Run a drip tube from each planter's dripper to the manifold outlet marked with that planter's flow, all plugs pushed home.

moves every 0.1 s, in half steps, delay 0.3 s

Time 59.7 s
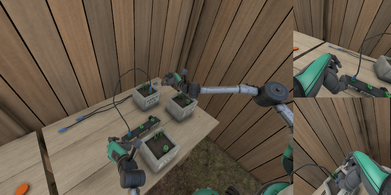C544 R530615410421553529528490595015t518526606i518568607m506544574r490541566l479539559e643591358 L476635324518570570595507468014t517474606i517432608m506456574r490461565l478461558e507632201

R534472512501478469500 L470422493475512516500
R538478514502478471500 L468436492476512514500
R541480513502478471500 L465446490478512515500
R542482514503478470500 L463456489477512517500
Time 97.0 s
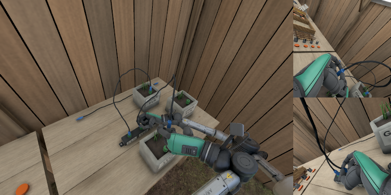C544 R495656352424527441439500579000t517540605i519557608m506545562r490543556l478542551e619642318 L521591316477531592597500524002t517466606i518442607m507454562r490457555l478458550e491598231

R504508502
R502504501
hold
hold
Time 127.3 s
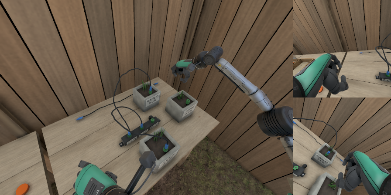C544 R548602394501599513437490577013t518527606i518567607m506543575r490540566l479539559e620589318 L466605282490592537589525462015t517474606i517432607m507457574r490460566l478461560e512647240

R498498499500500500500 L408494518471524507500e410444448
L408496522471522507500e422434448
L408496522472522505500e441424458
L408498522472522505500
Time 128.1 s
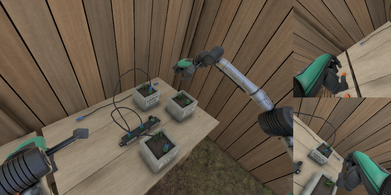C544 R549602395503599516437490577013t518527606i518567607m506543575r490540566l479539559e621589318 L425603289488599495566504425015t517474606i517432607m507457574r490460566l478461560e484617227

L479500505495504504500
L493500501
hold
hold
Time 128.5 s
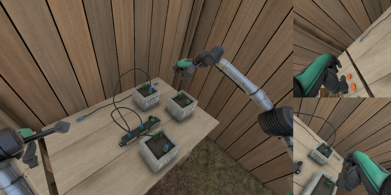C544 R549602395503599516437490577013t518527606i518567607m506543575r490540566l479539559e621589318 L418602291486598489562500421015t517474606i517432607m507457574r490460566l478461560e486602226

hold
hold
hold
L499498497
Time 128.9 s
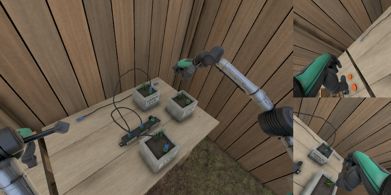C544 R549602395503599516437490577013t518527606i518567607m506543575r490540566l479539559e621589318 L418603291485598489562500421015t517474606i517432607m507457574r490460566l478461560e486602226

hold
hold
L501500498
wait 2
B503498500
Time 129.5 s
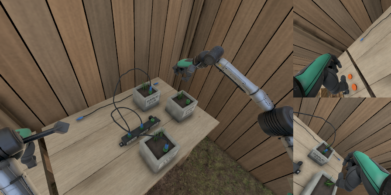C544 R549602395503599516437490577013t518527606i518567607m506543575r490540566l479539559e621589318 L418603291485598489562500421015t517474606i517432607m507457574r490460566l478461560e486603226

B507496500
B512495500
B515493500
B518491500
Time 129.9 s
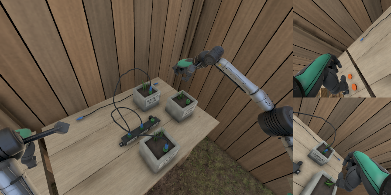C544 R549601396503599516437489577013t518527606i518567607m506543575r490540566l479539559e620589319 L418602291485598489562500421015t517474606i517432607m507457574r490460566l478461560e485603228

B521490500
B524489500
B527487500
R499502502 B530486500
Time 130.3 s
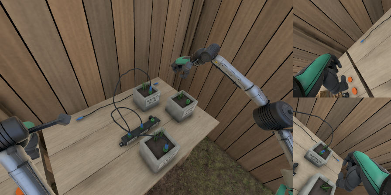C544 R547602404503599516437490577013t518527606i518567607m506543575r490540566l479539559e618589327 L416603299485598489562500421015t517474606i517432607m507457574r490460566l478461560e483603236

B532485499
B533484499
B534483500
B535483500
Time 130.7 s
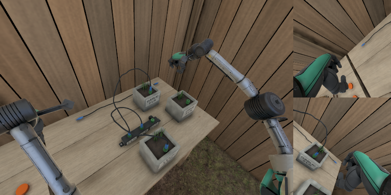C544 R544602417503599516437490577013t518527606i518567607m506543575r490540566l479539559e615589341 L413603312485598489562500421015t517474606i517432607m507457574r490460566l478461560e480603250

B536483500
B536483500
B536483500
B535483499
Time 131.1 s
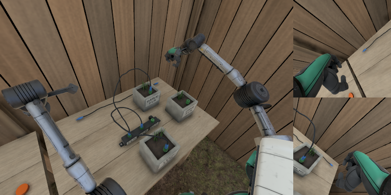C544 R541602433503599516437490577013t518527606i518567607m506543575r490540566l479539559e612589358 L409603329485598489562500421015t517474606i517432607m507457574r490460566l478461560e476603266

B534484499
B532484500
B531485500
B529486500
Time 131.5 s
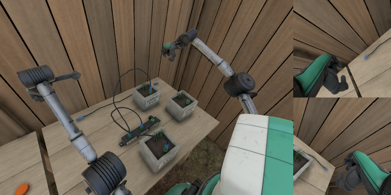C544 R536602452503599516437490577013t518527606i518567607m506543575r490540566l479539559e608589374 L405603348485598488562500421015t517474606i517432607m507457574r490460566l478461560e473603283

B526488500
B523489500
B520490500
B517492500
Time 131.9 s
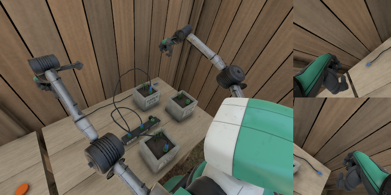C544 R533602466503599516437490577013t518527606i518567607m506543575r490540566l479539559e605589388 L402603362485598488562500421015t517474606i517432607m507457574r490460566l478461560e470603297

B513494500
B510495500
B506497500
hold
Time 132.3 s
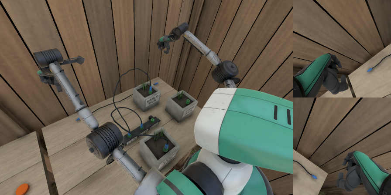C544 R532602474503599516437490577013t518527606i518567607m506543575r490540566l479539559e603589396 L400603369485598488562500421015t517474606i517432607m507457574r490460566l478461560e468603305

hold
hold
hold
hold
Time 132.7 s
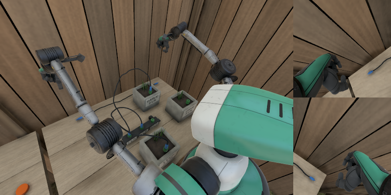C544 R531602476503599516437490577013t518527606i518567607m506543575r490540566l479539559e603589398 L400603371485598488562500421015t517474606i517432607m507457574r490460566l478461560e467603307

hold
hold
hold
R500518500 L500518500
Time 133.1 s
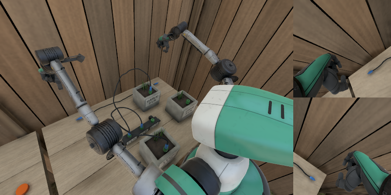C544 R531602476503599516437490577013t518527606i518567607m506543575r490540566l479539559e603589398 L400603371485598489562500421015t517474606i517432607m507457574r490460566l478461560e467603307

R498542504 L498542504
R496570507 L496568507
R497584510 L494584511
R498596508 L494596511
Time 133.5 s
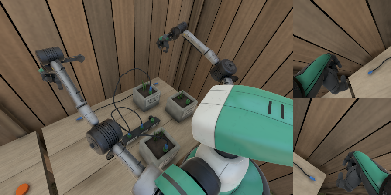C544 R531606476503599516437490577013t518527606i518567607m506543575r490540566l479539559e604591399 L400607371485598489561500421015t517474606i517432607m507457574r490460566l478461560e467608307

R496600507 L497598510
R496602507 L497600510
R495602509 L495600509
R497602510499502502500 L495600509
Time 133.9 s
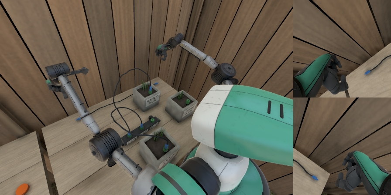C544 R530627478504599516437490577013t518527606i518567607m506543575r490540566l479539559e609599401 L398627374485598489561500421015t517474606i517432607m507457574r490460566l478461560e466624306

R496598507 L495598509499502502500
R499586506 L496588507
R498576504502500501500 L497576505
R499572502 L499570502
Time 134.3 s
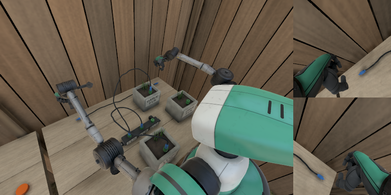C544 R529646480503599515438490578013t518527606i518567607m506543575r490540566l479539559e611608403 L397646376485598489561500421015t517474606i517432607m507457574r490460566l478461560e467637303

R499570502 L500568500
R500558500 L500558500
R500544500 L500546500
R500524500 L502524501
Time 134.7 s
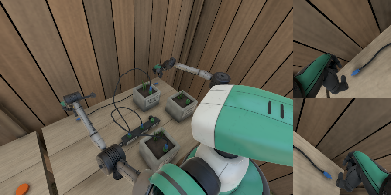C544 R529664480503599516438489578013t518527606i518567607m506543575r490540566l479539559e610614403 L397664377485598488561500421015t517474606i517432607m507457574r490460566l478461560e469644301

L503508499
R501498498
hold
hold
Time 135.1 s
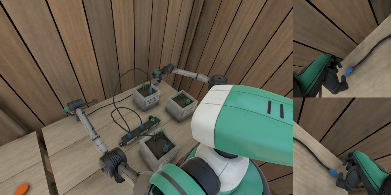C544 R529672481503599516438489578013t518527606i518567607m506543575r490540566l479539559e610617403 L397672377485598489561500421015t517474606i517432607m507457574r490460566l478461560e470647301

R499508497495504497500 L503506504497498501500
R498518492491508495500 L508516507495498504500
R493524487489508494500 L510522510494500506500
R495526488489510494500 L510524510494500506500
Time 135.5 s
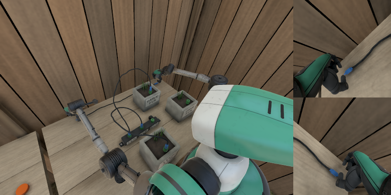C544 R529672480504599514439491579013t518527606i518567607m506543575r490540566l479539559e609617403 L397672377485598488561500421015t517474606i517432607m507457574r490460566l478461560e470647301

R496526491491508495500 L508524507497498505500
R498524495495504497500 L505524503498498504500
R499522497 L502522501499500502500
R501520498 L502522501
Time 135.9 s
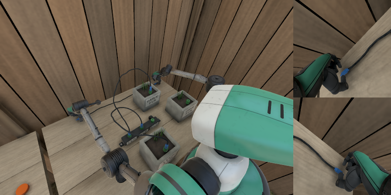C544 R528678478508599507444499583013t518527606i518567607m506543575r490540566l479539559e604618403 L399678379480597484562500421015t517474606i517432607m507457574r490460566l478461560e472649301

R501514498 L501516498i500500501
hold
Lt500496500i500503500m500500499r500500499l501500498
Lt501493499i501506499m500500497r500500497l501500497
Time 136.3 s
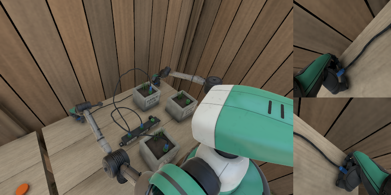C544 R528681477508599506445500583013t518527606i518567607m506543575r490540566l479539559e603620403 L399680380479597485562501422014t517474606i517432606m507457574r490460566l478461560e473650301

Rt499499501i499500502 Lt501491498i501508498
R500506500 L500508500m500500497r500500497l501500497
R500504500t500502501i500499502 L500502500t501495499i500505500m500500497r500500497
R500504500t500505500i500496501 L500500500t502489496i502510497m500500497r500500497l500500498
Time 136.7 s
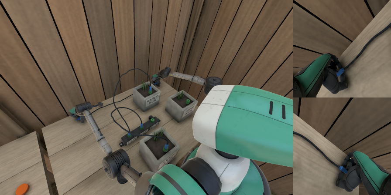C544 R528681477508599506445500583013t517527606i517567607m506543575r490540566l479539559e603620403 L399680379479597485562501422004t517467604i518438604m507457571r490460563l479461557e473650301

Ri500495501 L501500498t502485492i503514493m500500497r500500497l500500498
Li503514492m500500497l500499498
Rt500502500i500495500 Lt502484491i504518490m500500497r500499498l500499498
Ri500495500 Lr500499498l500499498
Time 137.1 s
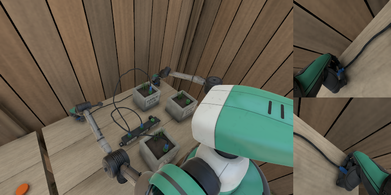C544 R528681477508599506445500583007t517531606i518563607m506543575r490540566l479539559e603619403 L399680379480597484562500421000t518463604i518440605m507457567r490460560l479461554e473650301

Rt500502500i500495500 L500502500t502484491m500499498
Rt500503500i500496501 Li504518489r500499499l500499499
Rt501503498i501497499m500500499
Rt502511494i502490494m500500497r500501498l500501498
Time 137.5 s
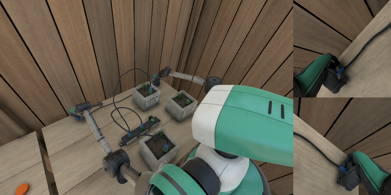C544 R528681477508599506445500583003t517533607i518559607m506543575r490540566l479539559e603619403 L399680379479597484562500421000t518463604i518440606m507456564r490459557l478460552e473650301

Rt503518489i504483489r500500497l501500497 Lm500499499r499499499l500499499
Rt503519488i504482488m500500497r500500497l501500497
Rt502520489i504481488m500500497r500500497l501500497
Rt502519490m500500497r500500497
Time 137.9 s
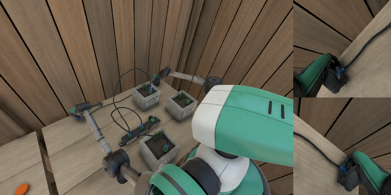C544 R528681477508599506445500583001t518535605i519558606m506543572r490540564l479539558e603620403 L399680379479597484562500421000t518463604i518440606m507455563r490458557l478459551e473650301

Rm500500497r500500497l500500498
Rm500500497r500500497l500500498
hold
Rm500500497r500501498l500501498
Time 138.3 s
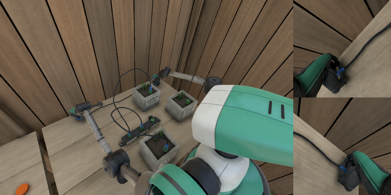C544 R528681477508599506445500583000t517536605i519558607m507543568r490540560l479539554e603620403 L399680379479597484562500421000t518463604i518440606m507455563r490458556l478458551e473650301

hold
R500498500 L500498500
R500488500m500501498r500501499l500501499 L500488500
R500478500 L500476500t501486492r500499499
R503472499e504480502 L501470498t500490495i503514492m500500499l500500499
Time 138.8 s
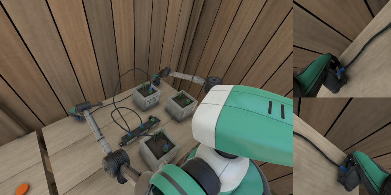C544 R528681477509599506445500583000t517536605i519558607m507543565r490541558l479540552e603619403 L399680379480597484562500421000t518463604i518440606m507455563r490458556l478458551e473650301

R503470499r499501499l500501499 L501470498t500494498i502510495r500499499
R500468500 L500470500t500495498i502509495
R498456499 L499458502
R499440497 L500440500l501500501
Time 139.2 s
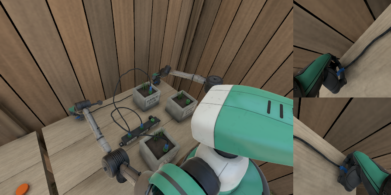C544 R528676477509599506445500583000t517536605i519558607m507544563r490542557l478541551e604616403 L399674379480597484562500421001t517464605i518441607m507455562r490457555l478458550e472649302

R499420497 L502418501
R502406496 L503404499
R502396496 L505398498
R503396495502500501500 L506398497502500501500
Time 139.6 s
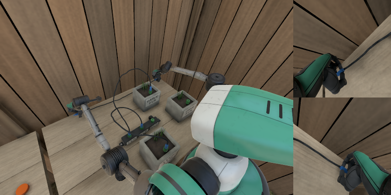C544 R528666477509599506445500583000t517536605i519558607m507544563r490542556l478542551e605611403 L399664379480597484562500421002t517464605i519441607m507455562r490457555l478458550e470644304

R504398489 L508398493504500502500
R508396486504500502500 L510400490504500502500
R510396485505500503500t503518490i504480486m500501500r500501500 L511400488504500502500
R513398484504500505500 L513400484505500503500
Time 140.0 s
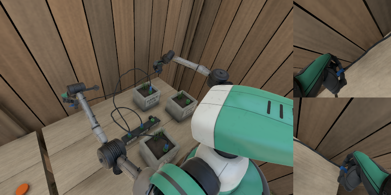C544 R528644476508599507445499583000t517536605i519558607m507544563r490542556l478542551e605603402 L400642379479597485562501421002t517465605i519441607m507455562r490457555l478458551e468633307

R514400483504500505500 L514400483504500505500
R515398481505500503500 L514402483504498505500
R513398480505500503500 L514402483505500503500
R513400480504500505500 L514402483507500504500
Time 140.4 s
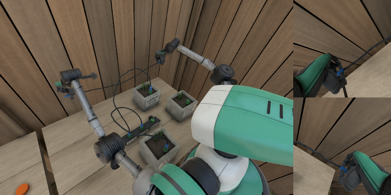C544 R530622473505599510445495583001t517536605i519557607m507545563r490543556l478542550e608596400 L403621376477596488562505421002t517465605i519441607m507455562r490457555l478458551e467624308

R514404483504500505500 L514406483507500504500
R513410484505500503500 L513412484504500505500
R509426487504500502500 L511428488503500504500
R506448489504500502500 L508450490
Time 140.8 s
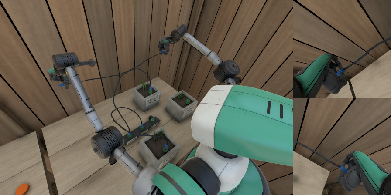C544 R533597469502599514445489583001t517536605i519557607m507545563r490543556l478542550e608588398 L406597372473596493562511422002t517465605i519441607m507455562r490457555l478458551e467612308

R503472495 L503472495502500501500
R501488498 L501488498
hold
hold
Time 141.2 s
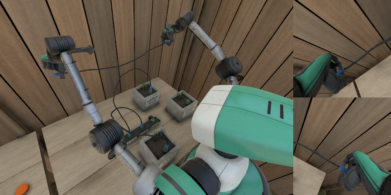C544 R535586467500599517445486582001t517536605i519557607m507545563r490543556l478542550e607583395 L408585370472596494562513422002t517465605i519441607m507455562r490457555l478458551e468604308

hold
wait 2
B496498500
B488494500
B478490500
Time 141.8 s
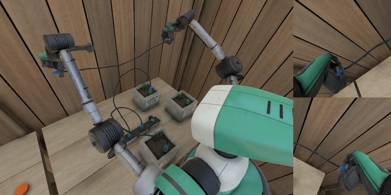C544 R535585467500599517445486582001t517536605i519557607m507545563r490543556l478542550e607583395 L408585370471596495561514422002t517465605i519441607m507455562r490457555l478458551e468604308

B470486500
B463482500
B456479500
B450477499
